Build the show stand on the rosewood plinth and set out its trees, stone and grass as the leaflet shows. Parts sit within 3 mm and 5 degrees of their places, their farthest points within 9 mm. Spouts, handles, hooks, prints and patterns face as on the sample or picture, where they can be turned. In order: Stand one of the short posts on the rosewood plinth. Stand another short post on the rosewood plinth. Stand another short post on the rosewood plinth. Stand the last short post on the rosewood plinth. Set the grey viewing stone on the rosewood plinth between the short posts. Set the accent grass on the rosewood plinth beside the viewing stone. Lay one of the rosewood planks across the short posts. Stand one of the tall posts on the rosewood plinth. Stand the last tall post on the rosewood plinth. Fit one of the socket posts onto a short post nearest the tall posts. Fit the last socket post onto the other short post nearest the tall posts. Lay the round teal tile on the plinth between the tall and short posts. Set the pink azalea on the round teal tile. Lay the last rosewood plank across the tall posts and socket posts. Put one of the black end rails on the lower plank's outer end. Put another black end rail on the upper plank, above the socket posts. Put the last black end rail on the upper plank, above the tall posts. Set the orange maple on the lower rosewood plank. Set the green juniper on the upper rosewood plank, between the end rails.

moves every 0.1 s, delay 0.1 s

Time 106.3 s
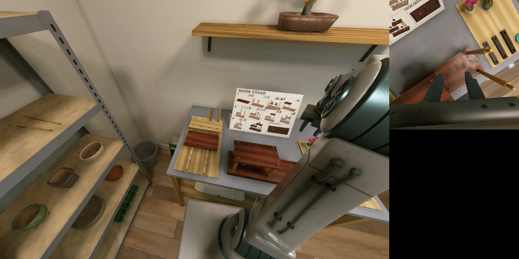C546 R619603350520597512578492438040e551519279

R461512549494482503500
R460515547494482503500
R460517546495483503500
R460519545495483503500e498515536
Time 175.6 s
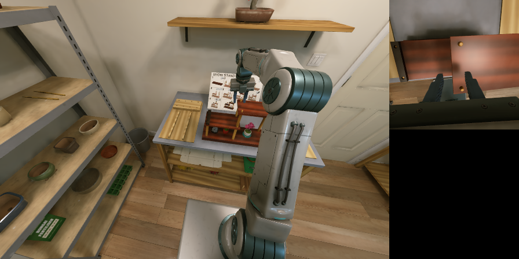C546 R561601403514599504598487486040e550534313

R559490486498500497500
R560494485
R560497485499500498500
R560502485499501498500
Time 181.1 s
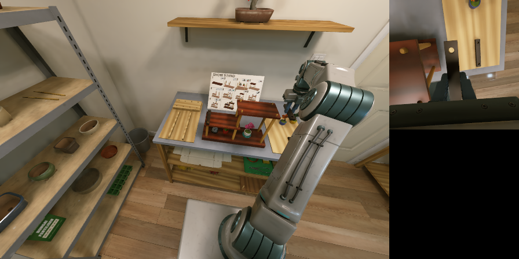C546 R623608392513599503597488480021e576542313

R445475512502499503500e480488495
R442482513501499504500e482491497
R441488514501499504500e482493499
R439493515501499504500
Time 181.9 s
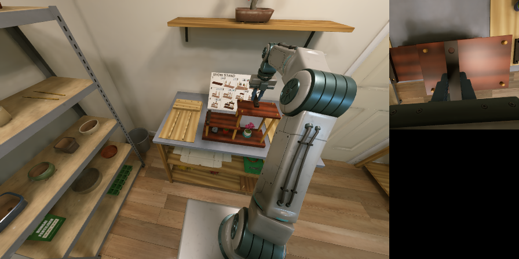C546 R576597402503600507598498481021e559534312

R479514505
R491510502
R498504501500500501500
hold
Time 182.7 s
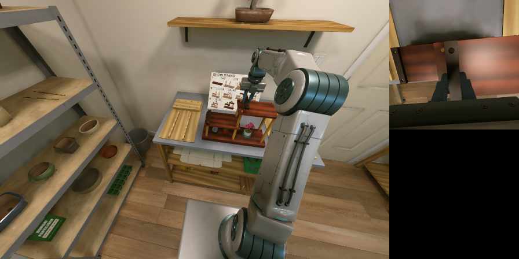C546 R568602404501600508598500482021e556534313

R486503501499500500500
R487507501
R494510501499500500500
R499510500
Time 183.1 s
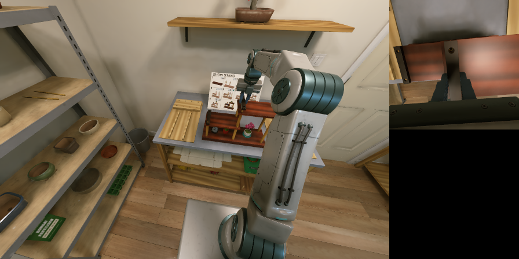C546 R564604404501600507598500482021e555535313

R500509500
R500509500
R500511499
R501514499
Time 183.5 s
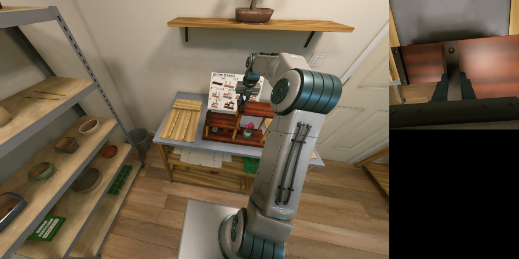C546 R563607404501600508598500482021e555535314

R501514499499499500500
R501510499
hold
hold
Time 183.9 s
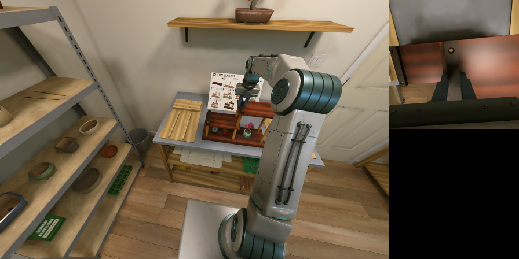C546 R564609404501600508599500483021e555535315

R500504500
R500499500499500500515
R500498500
hold
hold
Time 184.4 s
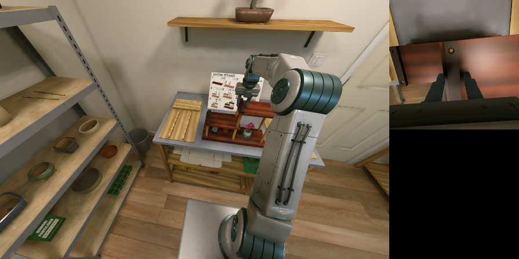C546 R563608404501600507598500483036e555535314

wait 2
R502489499
R506479499
R521475497501501500500
R538477495501501499500
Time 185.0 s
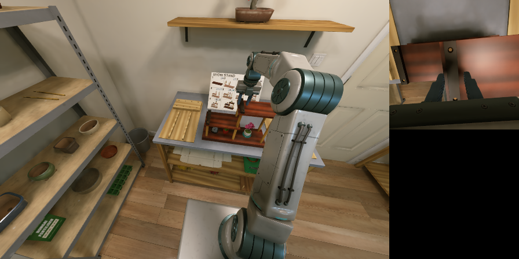C546 R564604404501600507599500483036e555535313

R552483492501501499500
R558489491502501499500
R561495491502502499500
R562499490501502499504
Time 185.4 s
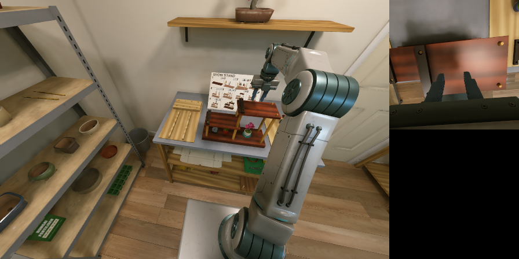C546 R584597401503600509598499481036e561535311

R561506490
R559513490
R557520489
R554527489
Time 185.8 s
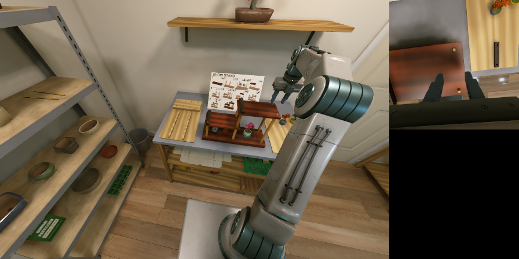C546 R609599397503599510598499480040e571539312

R549535489
R544541489499500500500
R541544489
R539546489499499501500e528524503
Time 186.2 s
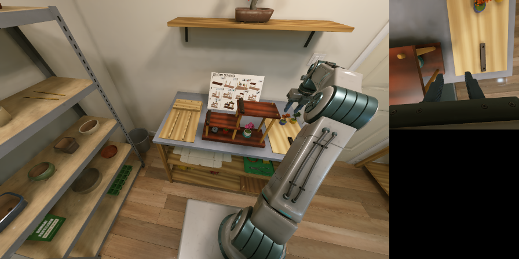C546 R630613393503600509598499480040e582546313

R537548489e528525502
R535550489
R532551489500499500500
R530552490
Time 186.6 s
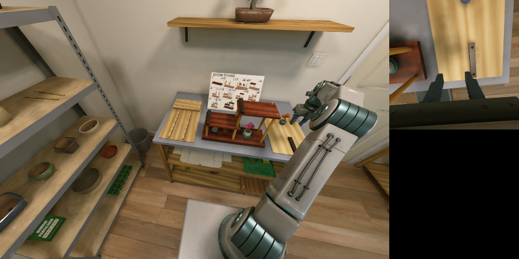C546 R646633388502600508598500481040e593557315

R527551490500499500500
R524548491
R517537493501499499500
R512525495
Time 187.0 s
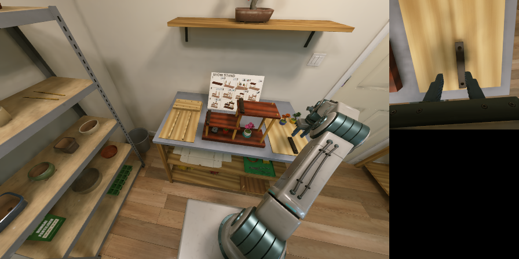C546 R658654384501600508598500482040e602569316

R505512498
hold
hold
R500499500
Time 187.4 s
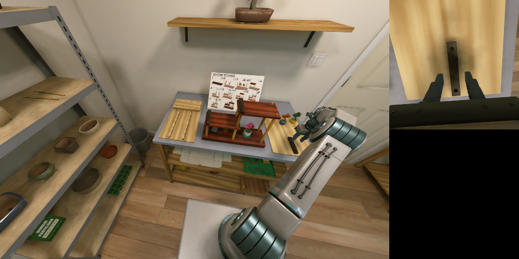C546 R661661383502600508599500483040e605573316

R500501500
R500509499
R499517499
R499521499
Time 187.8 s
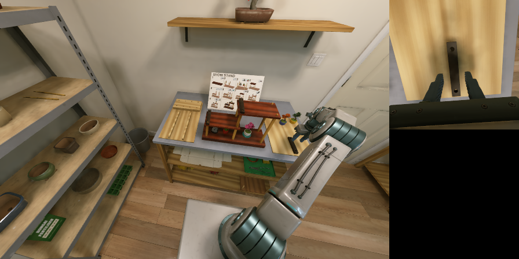C546 R661662383502600509599500483040e605573317

R500521500
R500519500
R500516501
R500509501
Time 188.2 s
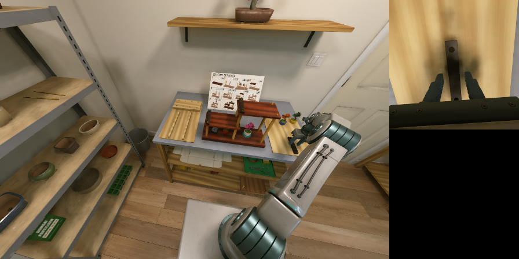C546 R661671383502600508599500483040e606578318

hold
hold
R500499499500500500460
hold
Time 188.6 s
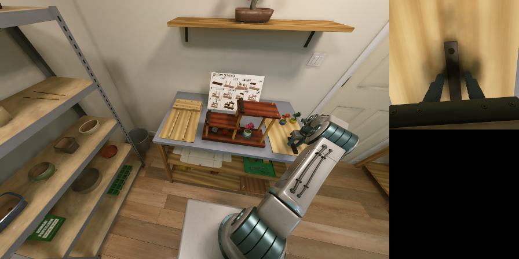C546 R661673383502600508599500483040e607579318

hold
hold
hold
hold
R499489500
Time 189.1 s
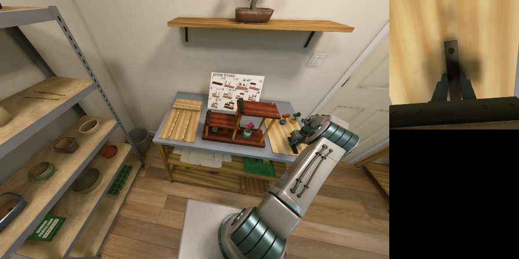C546 R661673383502600508599500483021e607579318

R498478501
R494467502500500501500
R488462504499500501500
R479455507498500501500
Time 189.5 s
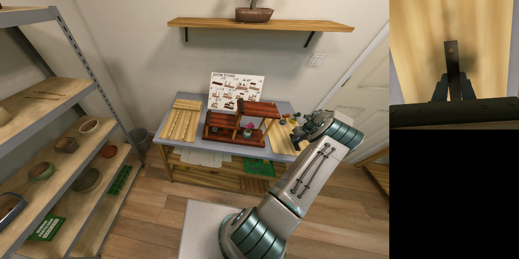C546 R659663383501600508599500483021e605574317

R471449509498499502500
R467447510
R467447510
R467448510
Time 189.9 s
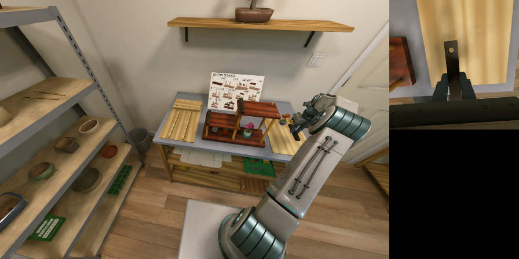C546 R647642387500600507599502484021e597562316

R466448510
R466448510500500500500
R465448509
R464449510501500499500
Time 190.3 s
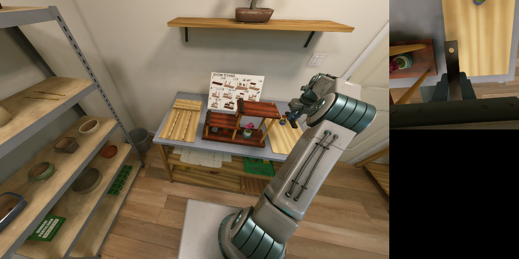C546 R633620391500600507599501484021e587551315

R464452509
R466459508501500499500
R469469508
R476488506
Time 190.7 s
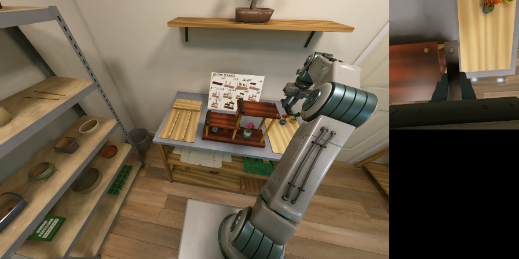C546 R618602395501600508599500483021e577542313

R483504504
R491509501
hold
hold
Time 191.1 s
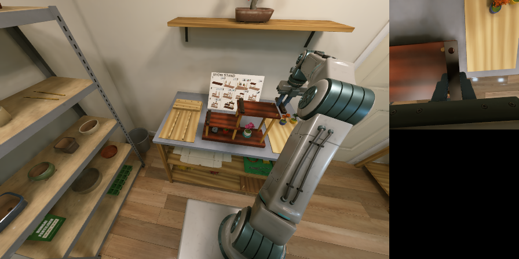C546 R612602396501600508599500483021e573540312

hold
R493501502
R486503503
R487507502
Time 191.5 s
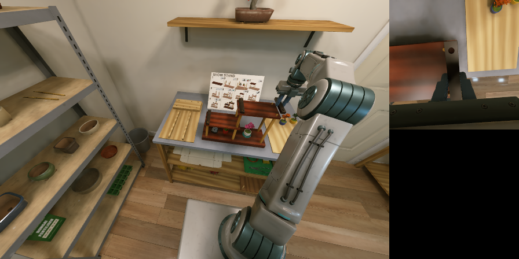C546 R610602396501600508599500483021e573540312

R494510501
R499511500501500500500
R500510500e504500498
R500509500
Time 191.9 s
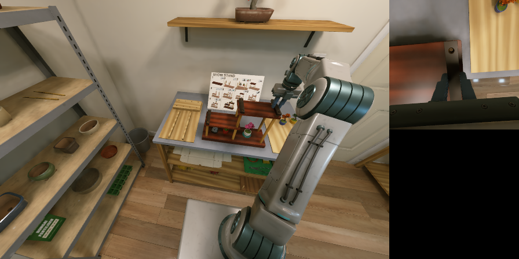C546 R608606397501600509599500483021e572539312

R500511500
R501514501
R501513500499501500500
R501512500
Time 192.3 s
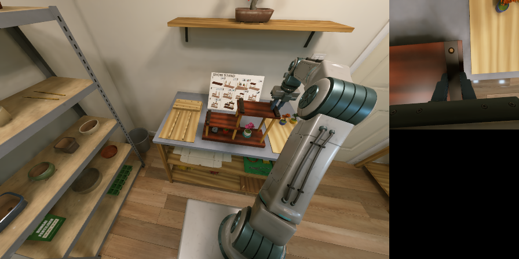C546 R608609397502600509599500484021e573539312

hold
hold
R501506500
R501501500499500500515
R500500500
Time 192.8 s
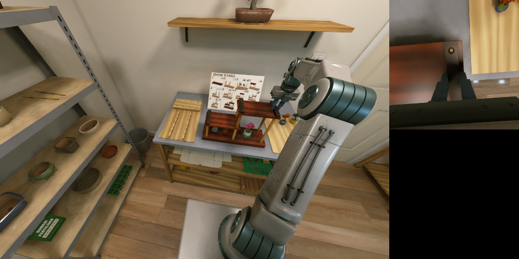C546 R608609397502600509599500483021e573539312

R500499499
hold
hold
hold
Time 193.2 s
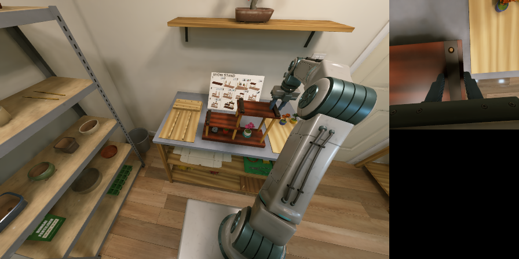C546 R608608397502600509599500483036e572539311

R502489500500501500500
R506479500502502500500
R521477499509505498500
R537484498515508496528
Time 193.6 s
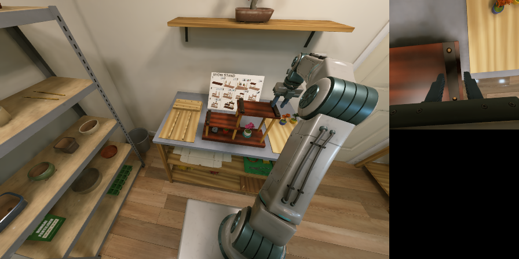C546 R609603397502599511598500481036e572539311

R546500498519511493500
R546518500519511491500
R538537500518509492500
R531549499516507493500
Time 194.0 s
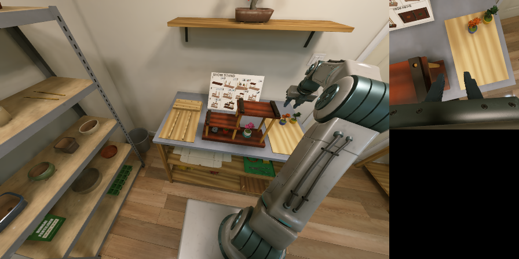C546 R628605396516592535594497467036e574534303

R526557498515505494500
R522559499514504494500
R521560498514504494500
R520559497515503495500
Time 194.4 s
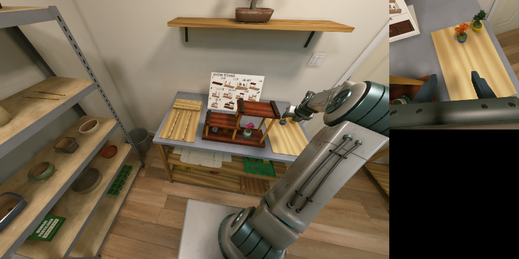C546 R639629396526581552591497459064e581537301

R519557497514503495500
R518553497513503496500
R512541499510502497500
R509528498507501498500
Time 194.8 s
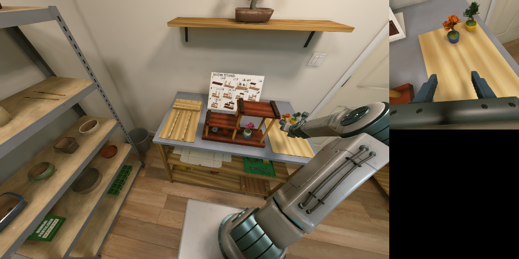C546 R646652395533568565589500455064e597548300

R504513499504500498500
hold
hold
R500500500
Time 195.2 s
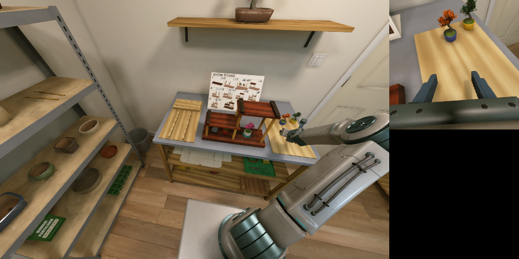C546 R648657394535564568589500454064e604555299

B501500499
B509500498
B523500495
B539500493
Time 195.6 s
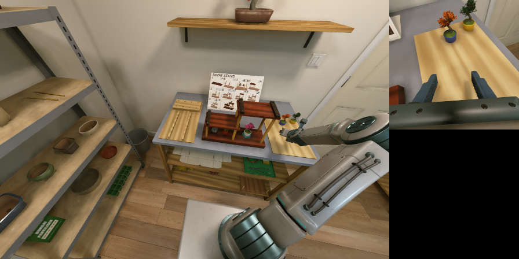C546 R648656395535564568589500454064e604555299

B551499490
B556499489
B553499490
B543500493
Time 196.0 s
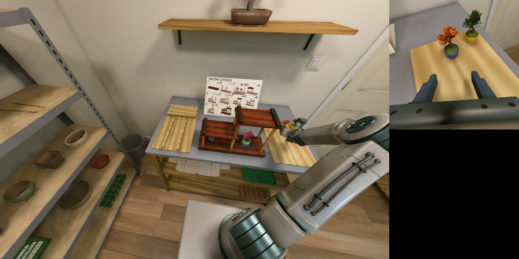C546 R648657394535564568589500454064e604555296

B529500495
B512500497
hold
hold
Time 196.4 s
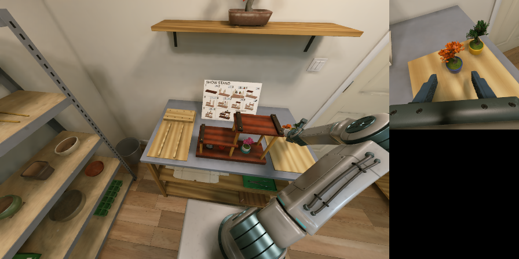C546 R648657394535564568589500454064e604555299

hold
hold
hold
hold
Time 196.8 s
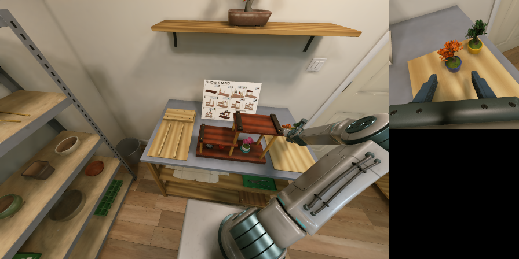C546 R648657395535564568589500454064e604555299

R503507507
R507514515
R510521523
R512524526
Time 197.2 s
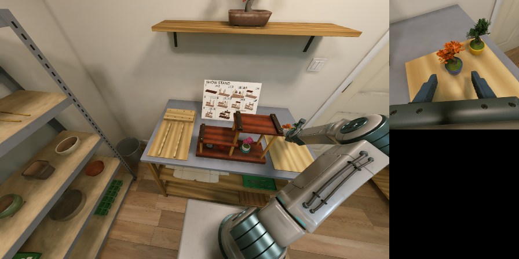C546 R650661399535564568589500454064e605558302

R510521523
R509517518
R507512513
R506511511
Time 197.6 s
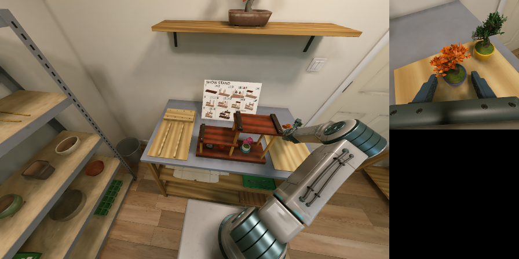C546 R654669408535564568589500454064e608569310

R504506506
R501502502
hold
R500499500500500500479
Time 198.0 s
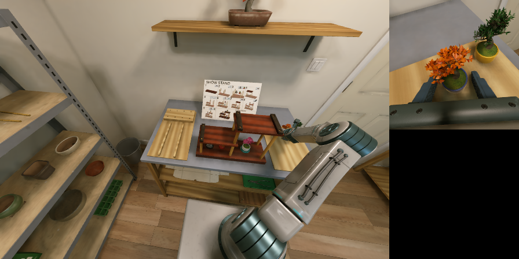C546 R655671410535564568589500455064e608573312

hold
hold
hold
hold
R500500500500500500497
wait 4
R499500500
hold
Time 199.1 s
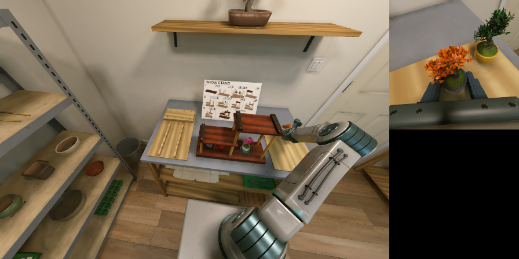C546 R655671410535564568589500455045e608573312

hold
hold
R500489500
R499477499
R493465498500498501500
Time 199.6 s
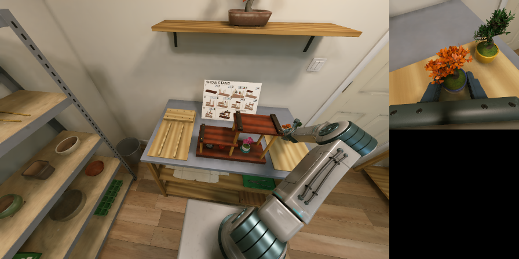C546 R655670410535565568589500455045e608572312

R486459495499495502500
R477452492498491503500
R469448490498489504500
R464447489499488504500
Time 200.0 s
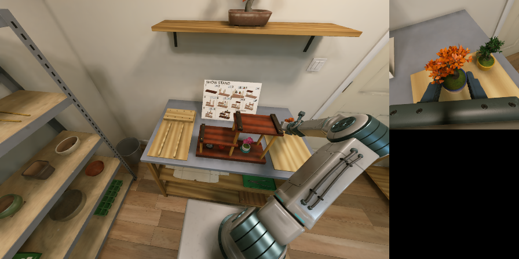C546 R650653408529566569592502461045e605560305

R462447489499488504500
R459448489499489504500
R457450489500490503500
R455452489500492502500
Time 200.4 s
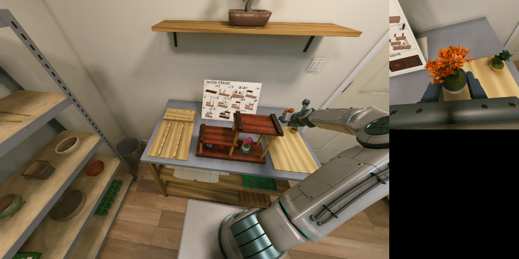C546 R634632403514569571597506476045e601546290

R453454489501493501500
R449457489502494500500
R448461489503495499500
R446465490503497498500
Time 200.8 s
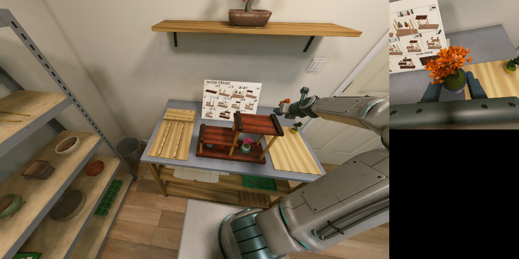C546 R614613398506568573599507486045e591534279

R444468491504499497500
R442473491506501496500
R441477491506503495500
R441483491507505494500
